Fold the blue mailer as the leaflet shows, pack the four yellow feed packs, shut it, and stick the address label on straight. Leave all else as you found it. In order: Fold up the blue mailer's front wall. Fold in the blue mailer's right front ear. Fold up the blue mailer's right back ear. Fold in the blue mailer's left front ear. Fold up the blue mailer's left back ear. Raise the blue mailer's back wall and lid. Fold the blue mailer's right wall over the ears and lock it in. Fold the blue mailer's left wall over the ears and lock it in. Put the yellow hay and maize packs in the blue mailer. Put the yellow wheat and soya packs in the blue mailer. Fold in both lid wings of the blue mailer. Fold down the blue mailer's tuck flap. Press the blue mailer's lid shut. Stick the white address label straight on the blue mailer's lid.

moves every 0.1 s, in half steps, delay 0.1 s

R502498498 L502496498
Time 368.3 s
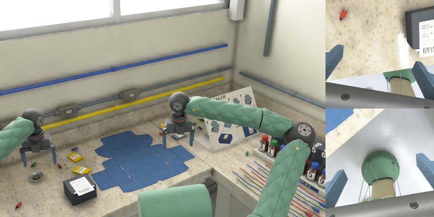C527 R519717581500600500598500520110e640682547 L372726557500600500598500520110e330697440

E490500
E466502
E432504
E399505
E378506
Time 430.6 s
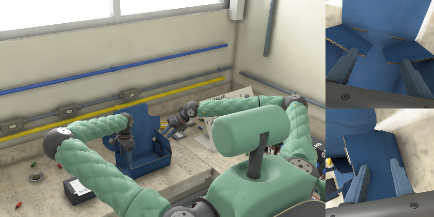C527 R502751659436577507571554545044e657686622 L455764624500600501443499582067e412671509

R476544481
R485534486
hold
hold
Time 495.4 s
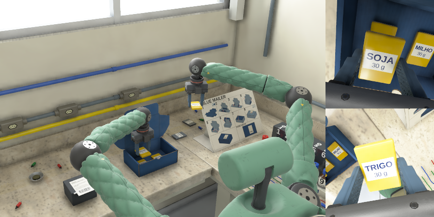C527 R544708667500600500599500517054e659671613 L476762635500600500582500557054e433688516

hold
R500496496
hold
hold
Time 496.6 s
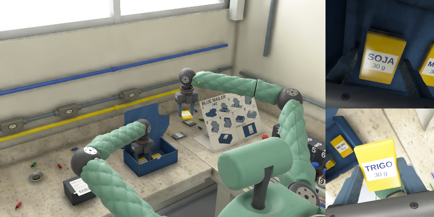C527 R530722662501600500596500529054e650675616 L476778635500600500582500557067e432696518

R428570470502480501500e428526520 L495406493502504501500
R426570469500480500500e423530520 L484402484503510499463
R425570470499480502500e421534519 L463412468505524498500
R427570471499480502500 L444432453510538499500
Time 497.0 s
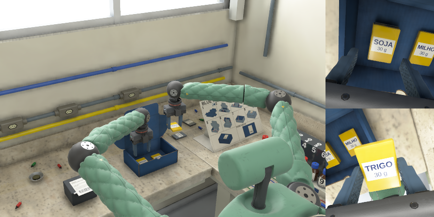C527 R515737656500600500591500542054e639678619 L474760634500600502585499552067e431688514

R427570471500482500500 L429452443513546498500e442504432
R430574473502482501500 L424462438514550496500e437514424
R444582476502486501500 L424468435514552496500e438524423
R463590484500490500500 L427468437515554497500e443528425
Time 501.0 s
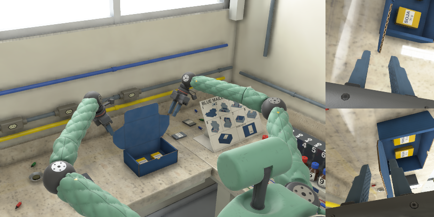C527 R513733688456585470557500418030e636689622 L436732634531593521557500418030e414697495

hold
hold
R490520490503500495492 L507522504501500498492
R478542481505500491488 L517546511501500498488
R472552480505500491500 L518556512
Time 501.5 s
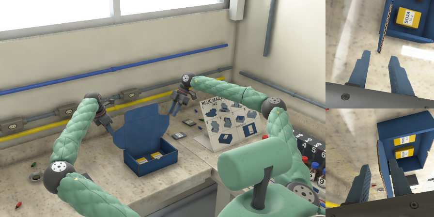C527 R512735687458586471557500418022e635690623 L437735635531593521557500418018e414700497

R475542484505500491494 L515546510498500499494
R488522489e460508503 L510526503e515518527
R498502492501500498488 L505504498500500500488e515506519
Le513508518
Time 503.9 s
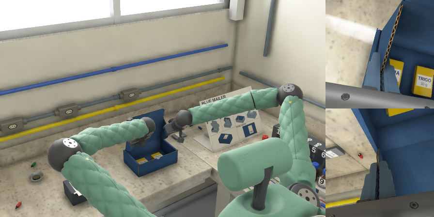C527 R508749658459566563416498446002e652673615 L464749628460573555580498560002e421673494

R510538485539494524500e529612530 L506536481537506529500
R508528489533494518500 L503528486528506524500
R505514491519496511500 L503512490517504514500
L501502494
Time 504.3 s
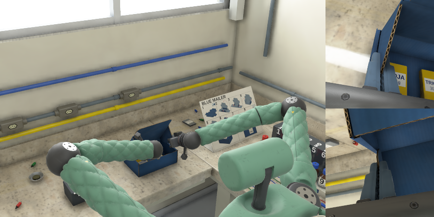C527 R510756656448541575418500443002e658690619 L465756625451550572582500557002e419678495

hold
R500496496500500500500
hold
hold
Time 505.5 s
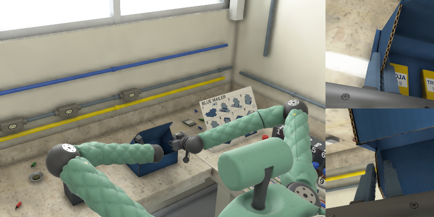C527 R514753650448540575418501442014e663690617 L465757625451549572582500557002e419678495

R531434448501468469500e551466473
R519428460501460457500e541432467
R511428472501454453500e518408462
R507428474500452450500 L497498496
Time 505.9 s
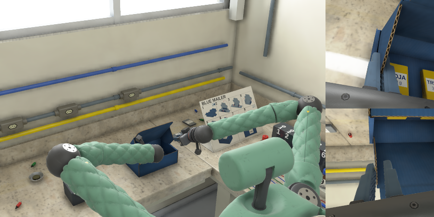C527 R519742642443553563436518426014e672682612 L466756625451549572582500557002e419678495

R508430477500454450500
R503432481502454451500
R494432490501454453500
R480432496500452450500e443464503
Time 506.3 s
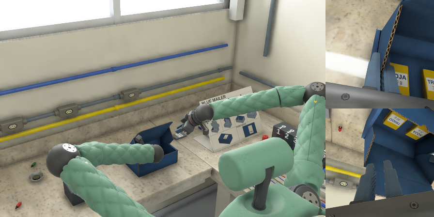C527 R520728639447572545473536411014e673662603 L465757624450549572582500557002e419678495

R468434501501452448500e427504529
R458444509500452450500e406506535
R452452517500452450530
R440474531501454453500
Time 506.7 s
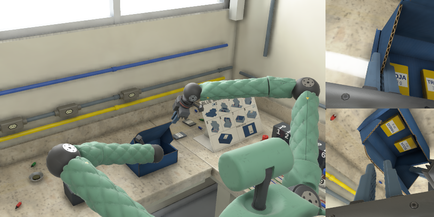C527 R513715641463588529518537409014e661657605 L465757625450549572582500557002e419679495

R432504545501458457540
R438524551502468467529
R453526545502476476500e393514517
R478516524502488488500
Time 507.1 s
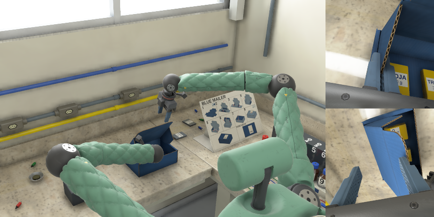C527 R500718651484596521553526419060e632655609 L465757625450549572582500557002e419678495

R492504507
hold
hold
hold
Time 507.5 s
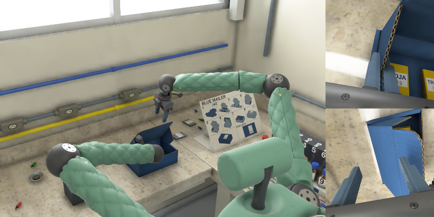C527 R498719652485597521555526421060e630655609 L466756624450549572582500557002e419678495

R514514474
R529532455
R532552454498500499500
R522568469496498498503e499528515
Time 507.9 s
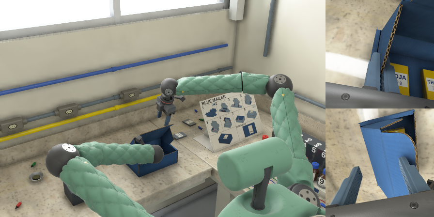C527 R503724646485596521555526421059e635656610 L466757624451547573583500556002e419679495

R505580491
R490576510
R481564522497500496495
R479566530497502496484
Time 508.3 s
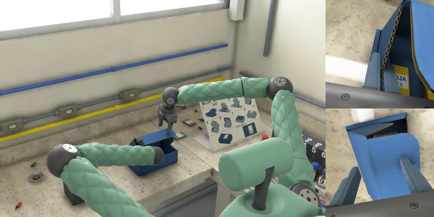C527 R503734646487598517557521420063e633660612 L465757625448543574582502557002e420680497

R477562530504502502500
R480556528511504508488
R483554523520504513500
R484552521524506515488
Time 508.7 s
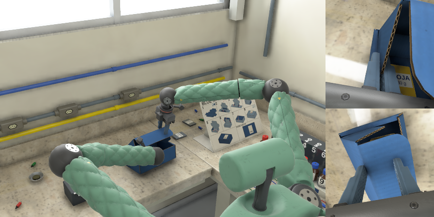C527 R500738649486597520557524421039e630662613 L465758625448544573582502557005e420680497

R492538514520504513500e498508504
R493516508517502514493e502502501
R498504504517502514500
R497504501517500511490
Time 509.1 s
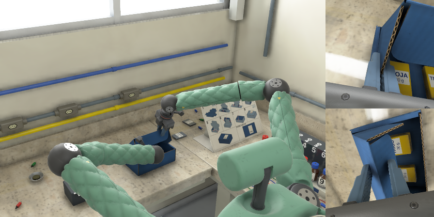C527 R498742652478593531553538424027e632661613 L464758625447547571581502559002e420678497

R496502503517500511500
R496504503517500511491
R496502503515500510491
R496502503513500509495e496524511
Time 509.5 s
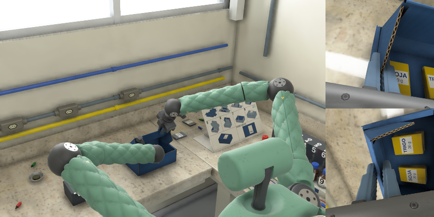C527 R498741653470585543549552430010e637660612 L465757625448549571581502558002e420678496

R497502501
hold
hold
hold
L499496497500500500500
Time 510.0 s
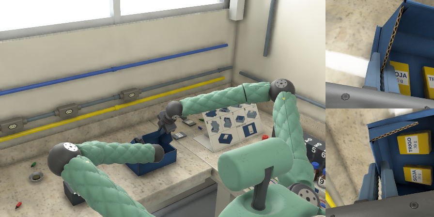C527 R498740653468583546548556432006e638662612 L465757625449549570581502558002e420678496

hold
hold
hold
L499496497500500500500
hold
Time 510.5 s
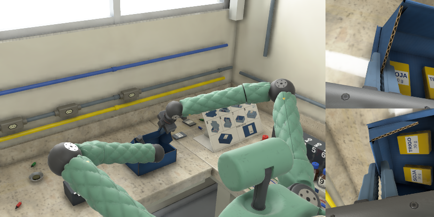C527 R498740653468583546547556432006e638662612 L465757625448549570581503558002e420678497

hold
hold
L499498497501500498512
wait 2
L499496497500500500500
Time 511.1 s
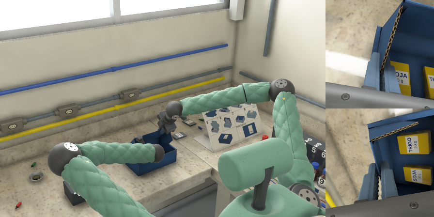C527 R498741653468583546548556432006e638662612 L465757625448549570581502558014e420678497

L503494495
L514484483505504496500
L523476470
L528468458e496488486
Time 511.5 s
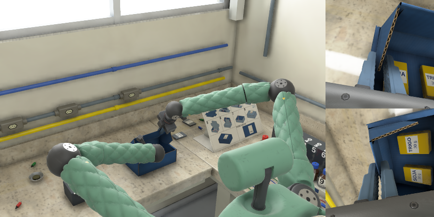C527 R498741653468583546548556432006e638662612 L467754622450549572582500557014e419678494

R500506496498500499503 L524470452496502503536e500476487
R510520485 L494480435486510517500e491468466
R519534474499502502515 L462492420478520531500e481458439
R521544466e507536515 L444498410474526538500e479456427
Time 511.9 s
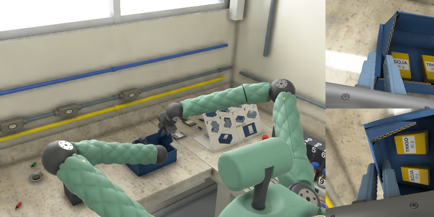C527 R499743651468583546548556432020e638662613 L468751612450549571584510553014e418672490

R521546461500500500515e512558525 L439500407472528542500e474466422
R523548462e510556524 L439500407470526543500e462496415
R523544467498500499506 L441502408471526541500e448528408
R517532473495500497500 L442502409472526539500e438556400
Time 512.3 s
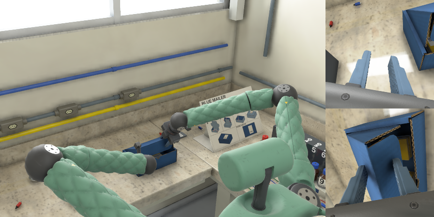C527 R505754644468582546547557432047e644671616 L455751591450549571584548527049e409666466

R512518477490500492504 L442502409473526540500e441562395
R509508480485500490500 L442502409473526542500e448564392
R509502484482500488504 L442500409473528542500e458562386
R509498487480500487500 L443498412473526542500e462562381
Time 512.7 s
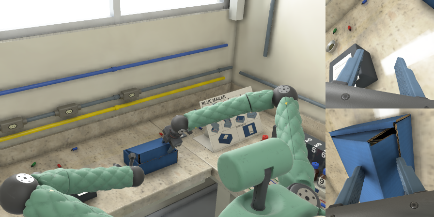C527 R507756640473588539550547428056e643671616 L443752572449548572569573500050e398678441

R509500487480500487506 L442500409473528542500e470566372
R510508485481500485500 L445500413472526542500e476570373
R513516484481500485509 L445502417473526540500e487564377
R512520486480500487500 L446506432475522537500e492562393
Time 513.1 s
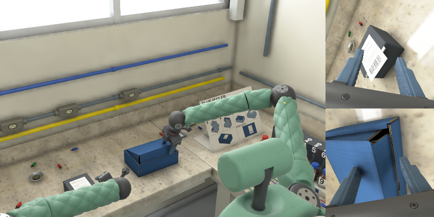C527 R508757638481594528554534423071e641670616 L432752556449547572545586476050e394688420

R510520490480500487503 L454510459480518528500e497548430
R508518493480500487500 L461518497489510517500e499526486
R507520495482500488500 L470518525
R506524497483500489500 L485512524
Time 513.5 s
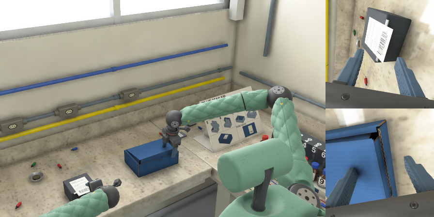C527 R510762635491599513556516419075e637674617 L422756551449547572527588462050e393697404

R505522498489500492500
R504512497
R504502497498500499500
hold
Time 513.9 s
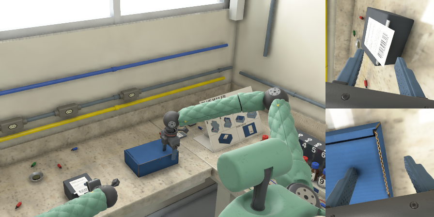C527 R510765635494600507557509418075e635675618 L421757552449547572528588462050e393698404

R503500499
hold
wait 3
L506496501
hold
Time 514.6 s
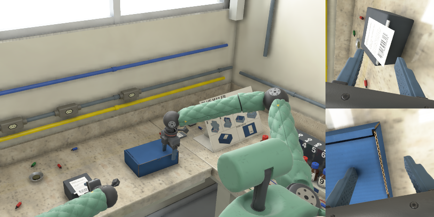C527 R510765635494600507557509418075e635676618 L421757552449547572528588462050e393698405

hold
hold
R498470504498500499500 L502496501
R491444509497500496460
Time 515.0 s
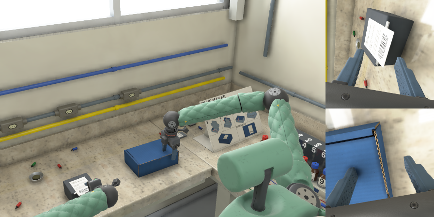C527 R510765635495600507557509418075e635675618 L421757553449547572528588462050e393698405

R466438525490500492460
R442456539483500489460e402504504 L504496497
R424464552480500487460e375514504
R420466554480500487465e363522500
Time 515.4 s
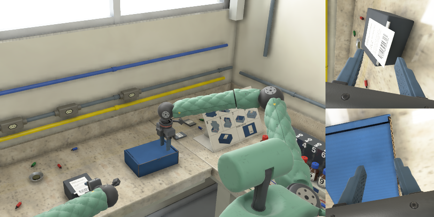C527 R501754641501600499557499418035e620674618 L421757553449547572528588462050e393697405

R419464556478500486500e353530495
R425464555479500484500
R438468543484500487500
R452474533489500492500
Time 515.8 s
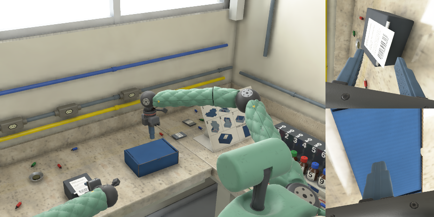C527 R486749652510598485556481419000e600677617 L421757553449547572528588462050e393697405

R476484519493500496500
hold
R506498501
hold
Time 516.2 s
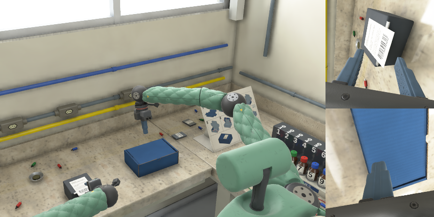C527 R479745656515597478555474421000e587681615 L421757553449547572528588462050e393697405

hold
hold
R502500501
R505500503
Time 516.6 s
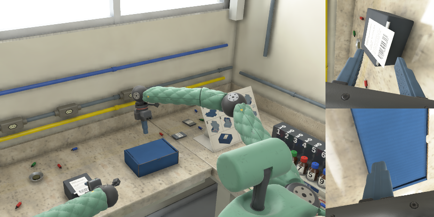C527 R479745656514597479555474421000e587681615 L421757553449547572528588462050e393697405

hold
hold
R503496499
hold
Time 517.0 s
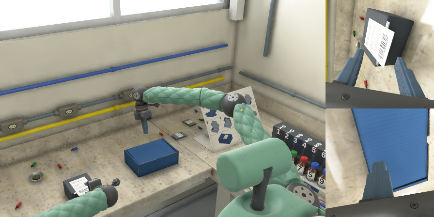C527 R479746657514597479555474421000e587681615 L421757553449547572528588462050e393697405

L495502509500500500496
L483514527
L476520539
L473522540500502500500e497500546
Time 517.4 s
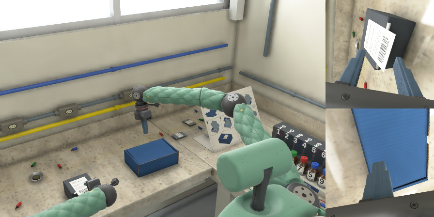C527 R479746657514597479555474421000e587681615 L419759556449547572528588462046e392698407

L481514531e499496538
L492504514e498502524
hold
hold
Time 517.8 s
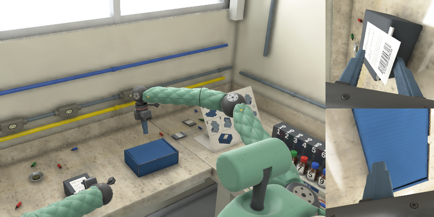C527 R479746657514597479555474421000e587681615 L415762562450547572528588462046e392697412

L503496499499500502484
hold
hold
hold
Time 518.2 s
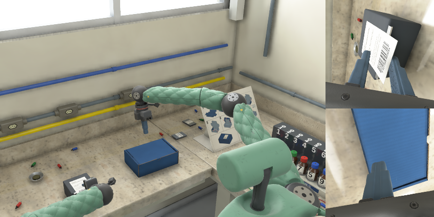C527 R479746657514597479555474421000e587681615 L415762561449547572527588461030e392698412

hold
L502496501502500501480
hold
hold
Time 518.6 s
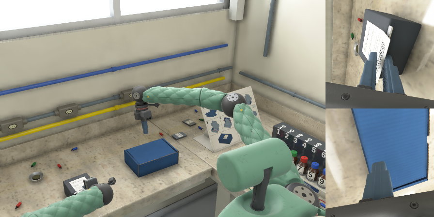C527 R479746657514597479555474421000e587681615 L415762561449547572527588462010e392698413

hold
L503496499500500500490
hold
hold
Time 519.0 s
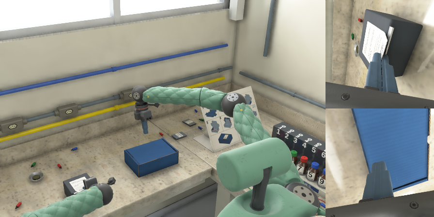C527 R479746657514597479555474421000e587681615 L415762562449547572527588462000e392698413

hold
L503478499
L501456503
L498432508
